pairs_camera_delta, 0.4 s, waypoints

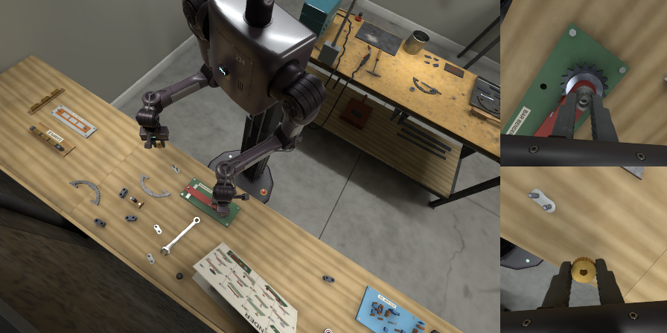R -421 -101 1157, -12 42 90, -99 3 -14, 26. L -119 179 1092, -11 42 90, -3 91 -42, 16. Base. Camera 1967, 11 -42 -90

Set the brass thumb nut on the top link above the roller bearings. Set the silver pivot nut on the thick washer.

R: position x=+1 y=+0 z=+0 grip=-10 | L: position x=-1 y=+1 z=+2 rotation rx=+0.1 ry=+0.1 rz=+0.0 grip=-8 | base forward=+0 left=+0 turn_left=+0.0
